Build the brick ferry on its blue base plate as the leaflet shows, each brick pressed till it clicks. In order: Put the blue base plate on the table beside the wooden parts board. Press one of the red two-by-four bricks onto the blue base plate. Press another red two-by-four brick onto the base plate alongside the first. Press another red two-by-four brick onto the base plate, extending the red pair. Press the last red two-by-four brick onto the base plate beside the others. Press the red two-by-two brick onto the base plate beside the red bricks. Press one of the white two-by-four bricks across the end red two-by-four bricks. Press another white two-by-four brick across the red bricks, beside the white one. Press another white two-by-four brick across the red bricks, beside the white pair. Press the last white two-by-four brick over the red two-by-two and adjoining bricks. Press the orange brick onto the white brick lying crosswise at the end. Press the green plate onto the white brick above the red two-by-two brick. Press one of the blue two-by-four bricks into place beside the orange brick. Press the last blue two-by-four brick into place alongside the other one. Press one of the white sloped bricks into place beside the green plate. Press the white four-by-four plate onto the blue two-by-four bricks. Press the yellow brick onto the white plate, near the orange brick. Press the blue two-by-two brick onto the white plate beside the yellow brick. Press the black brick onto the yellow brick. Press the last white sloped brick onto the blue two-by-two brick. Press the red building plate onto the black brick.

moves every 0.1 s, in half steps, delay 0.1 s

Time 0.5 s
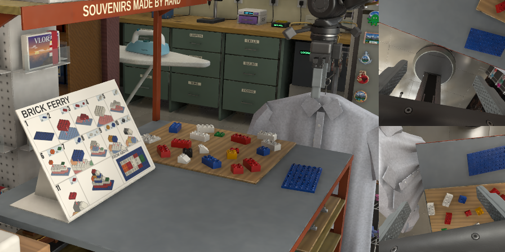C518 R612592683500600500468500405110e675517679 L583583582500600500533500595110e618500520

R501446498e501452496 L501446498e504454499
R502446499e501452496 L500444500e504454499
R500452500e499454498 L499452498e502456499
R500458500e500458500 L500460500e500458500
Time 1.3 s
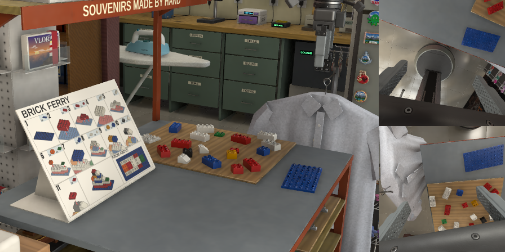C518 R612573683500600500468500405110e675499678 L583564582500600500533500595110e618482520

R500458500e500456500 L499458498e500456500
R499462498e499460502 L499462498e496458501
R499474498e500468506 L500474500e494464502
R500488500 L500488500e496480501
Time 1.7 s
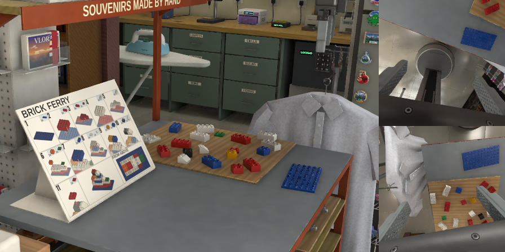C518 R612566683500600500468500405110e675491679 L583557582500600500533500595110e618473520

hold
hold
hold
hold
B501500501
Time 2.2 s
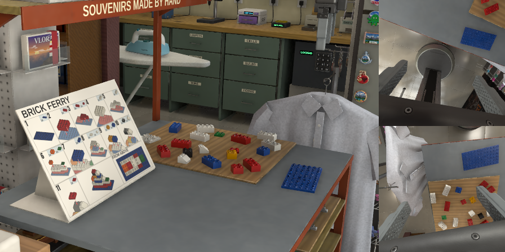C518 R612566683500600500468500405110e675490679 L583557582500600500533500595110e618472520

B509500507
B524500517
B539501529
R481506499 B549502536
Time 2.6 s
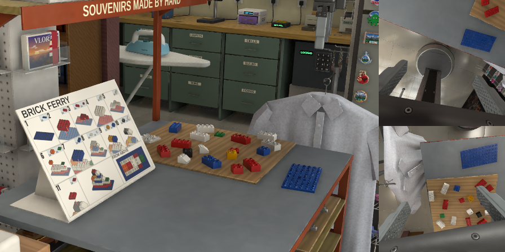C518 R604565682499600500471500404110e661490681 L578556580499600500530500596110e610472519

B551502537
L493502496 B547501532
B534501524
B517500514
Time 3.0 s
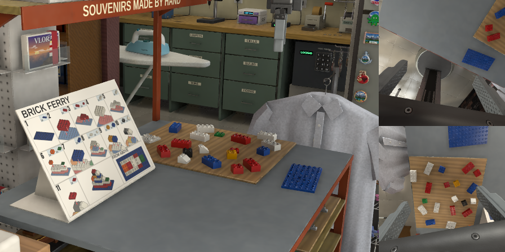C518 R566566678501600500481500402110e628490682 L550558574501600500519500598110e594472517

R521492500 L521492500 B504500510
B499500517
B499500526
L494502495 B499500524
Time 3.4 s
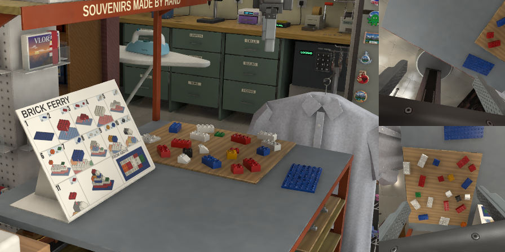C518 R562565674499600500485500401110e621490681 L551556569500600500515501599110e596472514

hold
R492504500 L492504500
L506498506
hold
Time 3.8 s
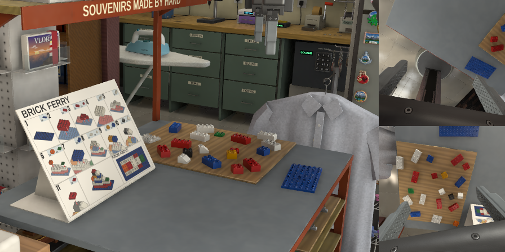C518 R555566670501600500489500401110e618490680 L548557564501600500511500599110e596472512

hold
hold
hold
hold
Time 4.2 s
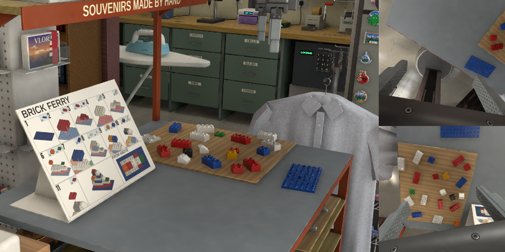C518 R557565670500600500488500401110e619490680 L550557565500600500512500599110e596472513

hold
hold
hold
R500500500
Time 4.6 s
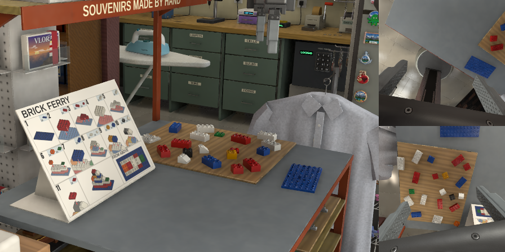C518 R557565671500600500488500401110e619490680 L550557565500600500512500599110e596472513

R501498504501498502500
R504498513499496502500
R511496524497496505500
R517496535498494507500
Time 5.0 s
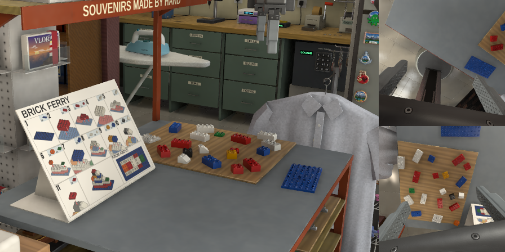C518 R557565672499600500490500400110e621491682 L549557565500600500512500599110e596472512

R520496540498490509500
R524498545497488511500e551510531
R527502548497486511500e559514535
R533506553496484514500e564522539
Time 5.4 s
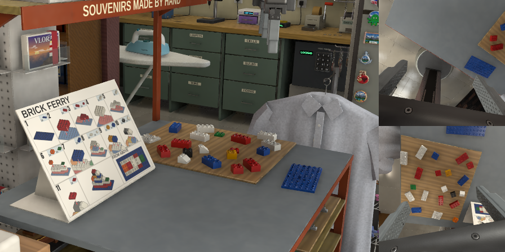C518 R561565681492600497497497400110e631493688 L549557565500600500512500599110e596472512

R535512552496480516500e568532544
R537520552494476516500e573542547
R535528548495474518500e571552547
R531538541494470521500e571564547
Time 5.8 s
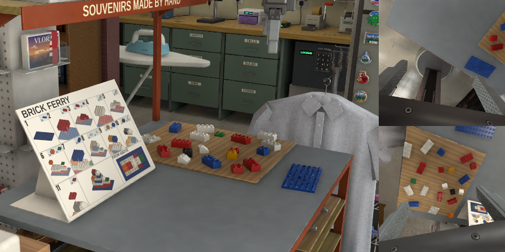C518 R569568691482598492513494401110e646501698 L549557565500600500512500599110e596472512

R526546530494466523500e567576549
R522556518494464523500e560588547
R514562506495462525500e550594541
R510568493494462523500e540598536
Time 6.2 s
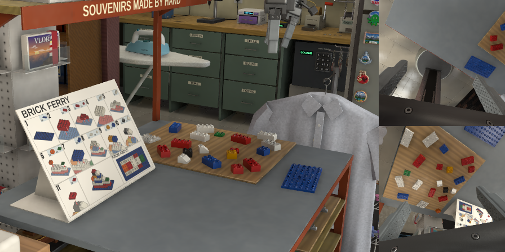C518 R574578697469593481537494407110e659519707 L549557565500600500512500599110e596472512

R506572479494462521500e526596530
R504576465493464517500e514598525
R501574454493464512500e500594521
R497572442493462512500e488588514
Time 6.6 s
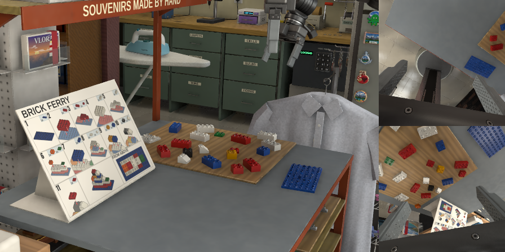C518 R575593692463587468561497421110e662539713 L549557565500600500512500599110e596473512

R492568433495460512500e476582511
R487564422495456512500
R482558413497452511500e449576505
R480552406500450513500e441568499
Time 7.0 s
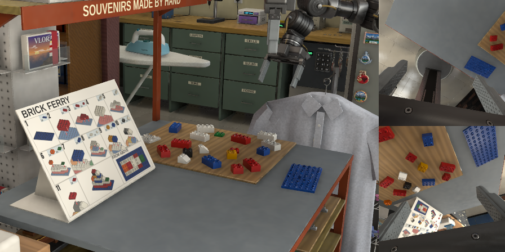C518 R573607677468583454582500443110e655555715 L549557565500600500512500599110e596472512

R476540401502448514500e428550497
R479532398505444515500e424538492
R481522401505442517500e415528488
R484518405509442516500e411518483
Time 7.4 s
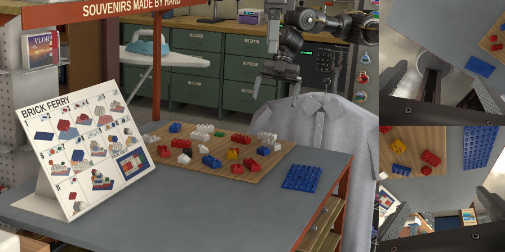C518 R568615657479581445597511478110e639564713 L549557565500600500512500599110e597473513

R487514410512442517500e413504481
R490510419514440519500e410492477
R493506429516442518500e411480475
R497502440520444517500e414466472
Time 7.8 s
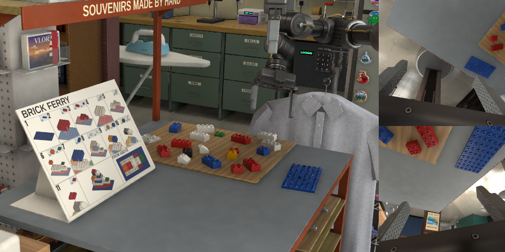C518 R566618640492584446595523521110e621563709 L549557565500600500512500599110e596472513

R500500452522446516500e420456472
R500498466524448516500e430452469
R500498479523450514500e438448469
R500494487525452513500e444440467
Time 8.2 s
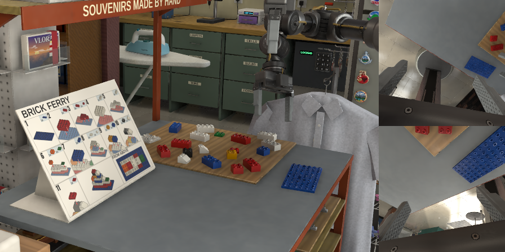C518 R565618631500591458577526558110e606554702 L549557565500600500512500599110e596472513

R501494496524458511500e452440465
R499492504524462511500e464440469
R499490511524464510500e467442466
R498490515523468508500e474442470
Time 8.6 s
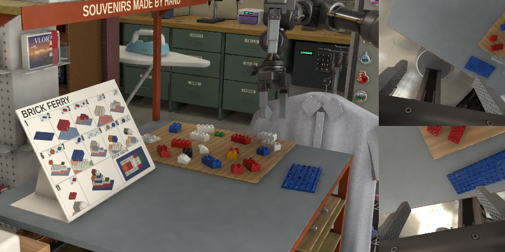C518 R565617631503597475553520582110e598542696 L549557565500600500512500599110e596473513

R497488518523472506500e476444470
R497488518521476506500e484450476
R497488518518480505500e487458477
R499490517516484504500e490468482
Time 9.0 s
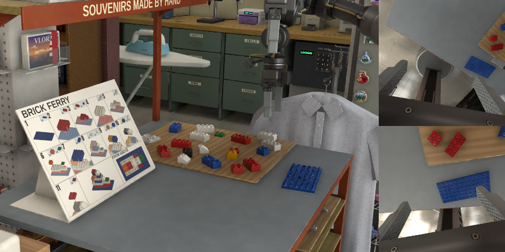C518 R565614634501600491536508593110e595531691 L549557565500600500512500599110e596472513

R498490515513488502500e493470483
R499492511509490502500e497476489
R498494509506494500500e498484492
Re499492496
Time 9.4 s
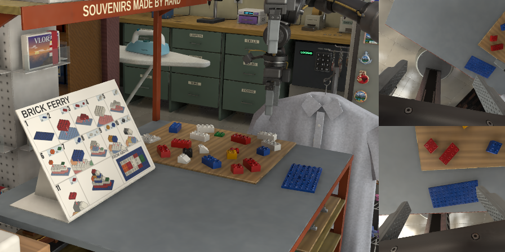C518 R564613637500600499527501596110e594526688 L549557565500600500512500599110e596472513

hold
hold
R510520499500486500500e500500500
R522540497500470500500e498504499
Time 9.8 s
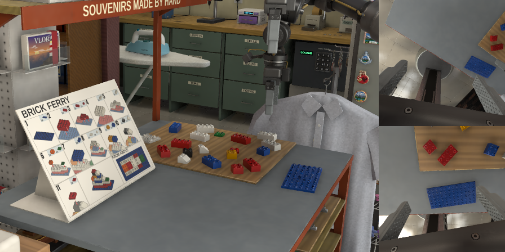C518 R564613638500600500527500596110e593526688 L549557565500600500512500599110e596472512

R527548498501462502500e497512503
R523542499501460502500
R521540500500460500500
R518536499500460500500
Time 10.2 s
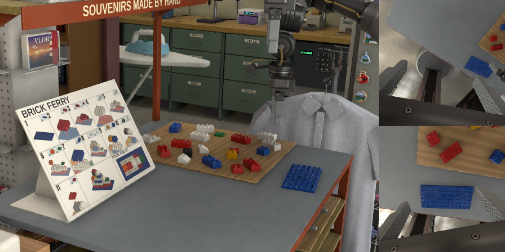C518 R569622637500600500500500600110e592530688 L549557565500600500512500599110e596472512

R520534498500460500500
R520532498500460500500
R518530499500460500500
R518528499500462500500
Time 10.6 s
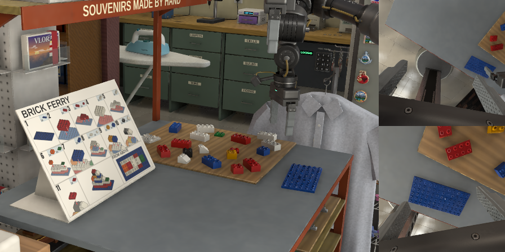C518 R573629637500600500472500596110e591535689 L549557565500600500512500599110e596472512

R518528499500462500500
R520530498500460500500e496518501
R518530499500460500500e496516501
R520528498500460500500e497522503
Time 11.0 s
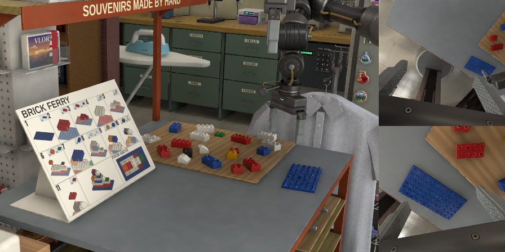C518 R577635637500600500446500584110e590539689 L549557565500600500512500599110e596473512

R522528497500462500500e497534505
R524528497500462500500
R526528496500462500500
R528528496500460500500
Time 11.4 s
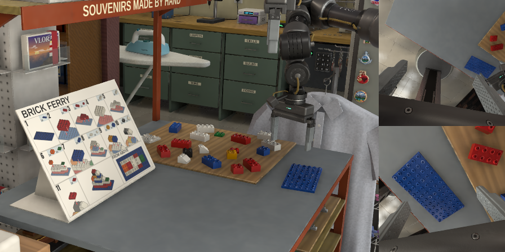C518 R582641636500600500425500566110e590545690 L549557565500600500512500599110e596472512

R532528495500460500500
R534530494500462500500
R536536495500466500500
R534540496500472500500
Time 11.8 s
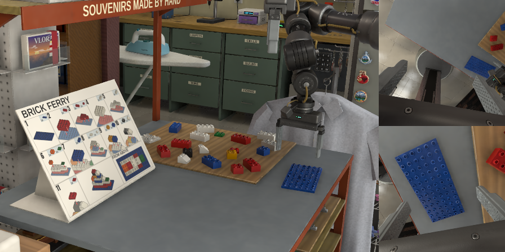C518 R588647635500600500410500543110e589552689 L549557565500600500512500599110e596472512

R522528496500482500500
hold
hold
hold
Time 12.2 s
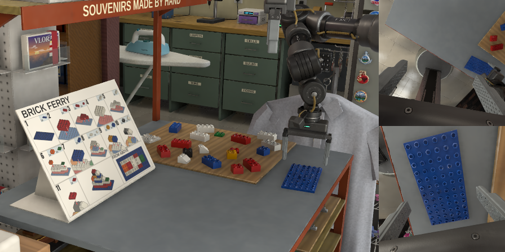C518 R592652635500600500406500533110e588556689 L549557565500600500512500599110e596472513

hold
R500508500
R500520500
R500540500
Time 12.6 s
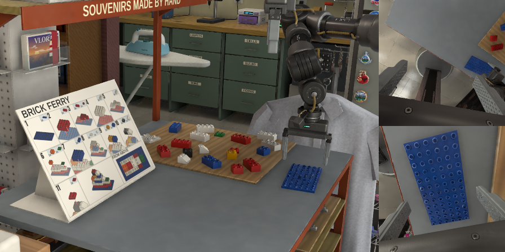C518 R592653635500600500406500533110e588558689 L549557565500600500512500599110e596472513

R498552499
R500550500e499534498
R500538500e500524500
R500524500
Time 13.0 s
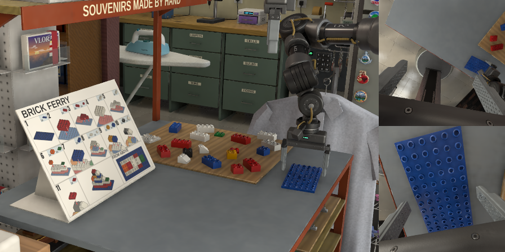C518 R591662635500600500406500533110e588565688 L549557565500600500512500599110e596472512

R499514498
R500506500
hold
hold
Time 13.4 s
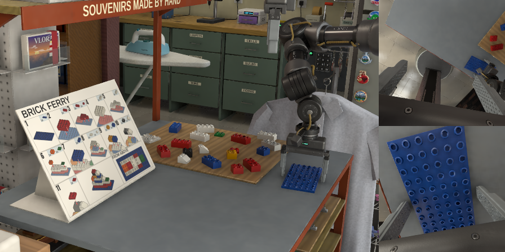C518 R591665635500600500406500533110e589567688 L549557565500600500512500599110e596473512

R500500500500502500472
hold
R499500498500500500500
hold
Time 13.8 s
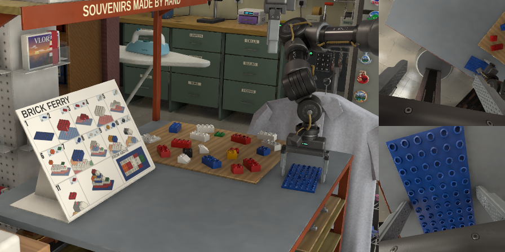C518 R591665635500600500406500534096e588567688 L549557565500600500512500599110e596473512

hold
hold
R500494500
R501472502
R497450505500502500500
